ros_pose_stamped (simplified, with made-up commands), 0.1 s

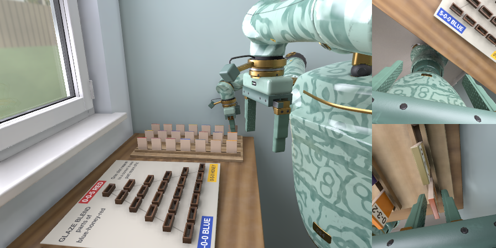R 94 -631 52, -14 7 -99, -46 -89 0, 28. L 328 -14 275, 0 0 -100, -7 -100 0, 110. Base. Camera 611 428 466, -25 -92 -31, -96 28 -4
right_pose: {position: {x: 0.0937, y: -0.6315, z: 0.0524}, orientation: {x: -0.969, y: 0.234, z: 0.079, w: 0.019}}
right_gripper: {position: 0.0281}
left_pose: {position: {x: 0.3284, y: -0.0141, z: 0.2753}, orientation: {x: -0.999, y: 0.037, z: 0.000, w: 0.000}}
left_gripper: {position: 0.1100}
base: {forward: 0.0000, left: 0.0000, turn_left: 0.000}

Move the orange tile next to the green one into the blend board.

right_pose: {position: {x: 0.0931, y: -0.6312, z: 0.0518}, orientation: {x: -0.969, y: 0.234, z: 0.079, w: 0.019}}
right_gripper: {position: 0.0001}
base: {forward: 0.0000, left: 0.0001, turn_left: 0.000}
